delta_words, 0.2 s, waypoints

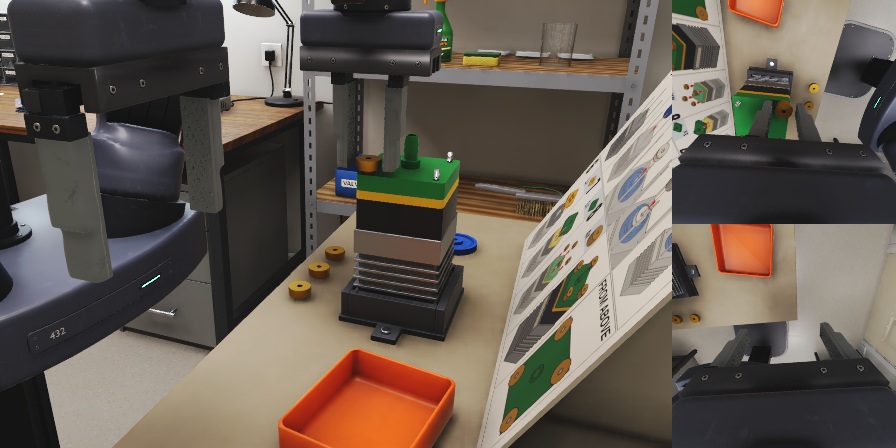R -105 124 320, 0 100 0, -36 0 -93, 96. L 29 137 514, 0 100 0, -94 0 34, 31. Camera 301, 0 37 93, 100 0 0

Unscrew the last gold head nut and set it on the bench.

R right 0 L down 1 cw 29
